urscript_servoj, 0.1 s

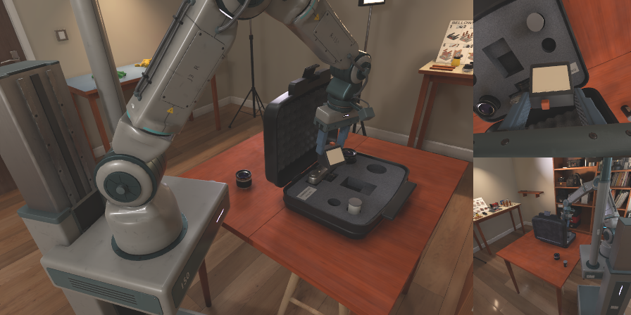R joints -17 31 30 101 -8 52 -85, 424 351 961, -12 11 -99, -73 -69 1, 59. Torso joints 506. Base. Camera 420 -395 1342, -30 82 -49, 95 30 -7
servoj([-0.2991, 0.5473, 0.5322, 1.7597, -0.1387, 0.9117, -1.4752])
rq_move(117)
set_torso([0.506])
set_base([0.000, 0.000, 0.0000])

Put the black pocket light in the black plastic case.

servoj([-0.3645, 0.6906, 0.5341, 1.5328, -0.2039, 1.0240, -1.5439])
rq_move(141)
set_base([0.000, 0.000, 0.0002])
